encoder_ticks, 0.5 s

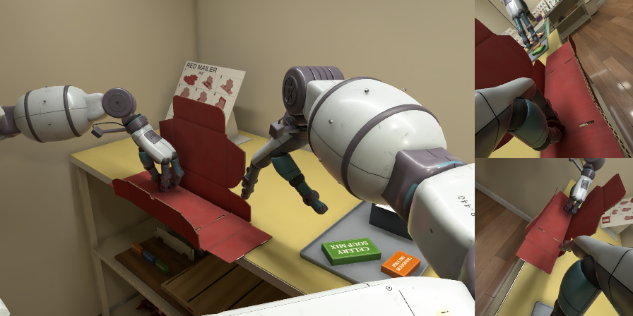R joints 136 44 -85 105 103 -77 -24, 706 -95 977, 8 -26 -96, 11 96 -25, 119, tips 19 -37 140, 36 161 136, 6 190 126. L joints 112 71 -70 108 107 -63 -46, 704 318 874, 16 3 -99, -26 97 -2, 0, tips 20 -45 153, 29 -62 154, 5 -67 154. Torso joints 273. Base. Camera 142 -510 1377, 66 64 -40, 70 -72 0
3592,2546,1084,3242,3218,1174,1775,119,19,-37,140,36,161,136,6,190,126,3317,2860,1248,3272,3261,1335,1520,0,20,-45,153,29,-62,154,5,-67,154,273,0,0,2048

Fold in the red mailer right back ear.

3582,2478,1031,3136,3141,1142,1752,119,19,-37,141,37,171,126,6,190,126,3307,2860,1241,3270,3257,1341,1515,0,23,-57,149,29,-56,152,6,-64,153,276,0,0,2048
